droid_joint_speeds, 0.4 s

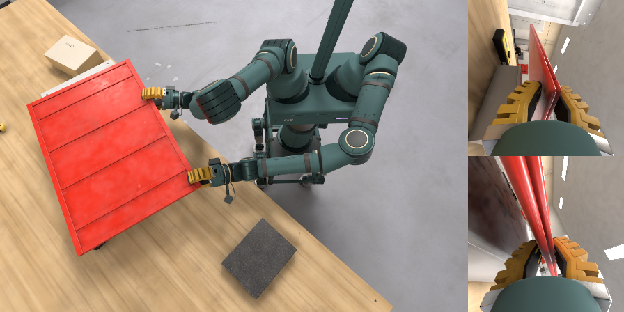R joints 20 55 -65 138 -147 92 135, 156 -653 169, 6 -98 21, -11 20 97, 15. L joints -16 99 54 73 121 33 -122, 472 -476 168, 25 -95 21, -9 19 98, 14. Torso joints 147. Camera 758 -334 982, -41 -1 -91, 2 100 -2

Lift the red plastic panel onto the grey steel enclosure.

[0.66, 0.13, -0.09, -0.30, -0.39, 0.13, 0.36, 0.98, -0.32, 0.13, 0.01, 0.12, 0.60, 0.32, -0.61, 0.99, -0.002]
